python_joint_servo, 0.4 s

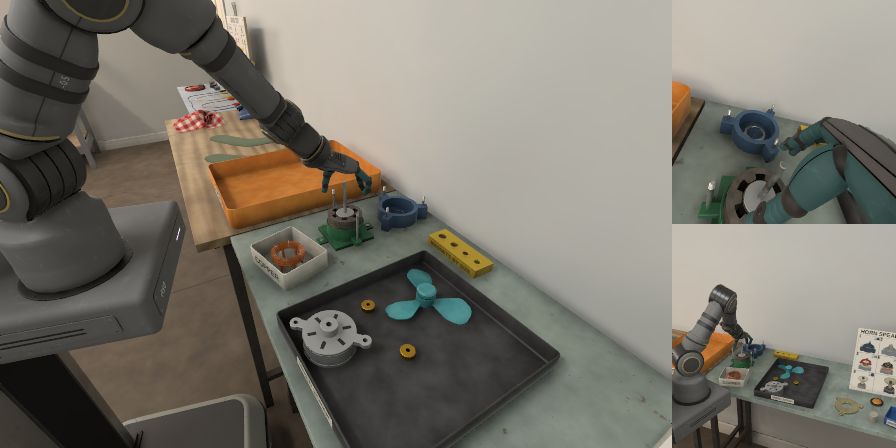R joints 22 35 46 117 72 -25 -49, 524 163 124, 9 34 -94, 96 -27 0, 73, tips 12 -4 105, 17 80 107, 4 83 106. Torso joints 579. Camera 361 -480 467, 18 82 -55, 97 -23 -3
arm.servo_j([0.389, 0.606, 0.806, 2.039, 1.253, -0.432, -0.848])
arm.gripper.move(0.073)
arm.move_thumb(0.012, -0.004, 0.105)
arm.move_index(0.017, 0.080, 0.107)
arm.move_middle(0.004, 0.083, 0.106)
torso.move(0.579)

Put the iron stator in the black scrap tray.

arm.servo_j([0.388, 0.696, 0.806, 2.032, 1.117, -0.482, -0.758])
arm.gripper.move(0.081)
arm.move_thumb(0.013, -0.009, 0.104)
arm.move_index(0.017, 0.088, 0.105)
arm.move_middle(0.004, 0.088, 0.106)
